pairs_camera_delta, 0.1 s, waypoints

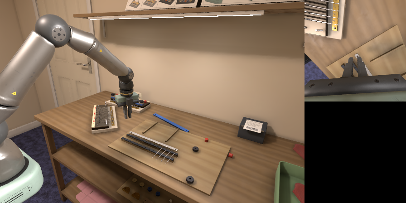R -129 77 962, 0 92 38, 88 -18 45, 11. Base. Camera 1343, 0 -92 -38

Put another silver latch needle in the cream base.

position x=+85 y=+35 z=-68 rotation rx=-0.5 ry=+27.9 rz=+11.6 | base forward=+0 left=-1 turn_left=+0.0
